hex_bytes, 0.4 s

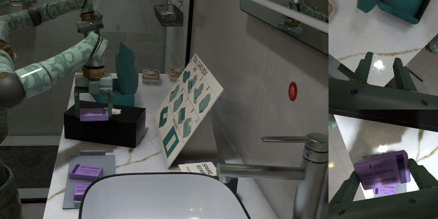R -194 513 1243, 0 100 -1, 98 0 18, 88. L -299 468 1941, 21 98 -3, -83 16 -53, 40. Base. Camera 658, 2 37 93, 100 -5 0

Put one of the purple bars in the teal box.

DB18878077F280B76F422800800800800800800A3F800800800
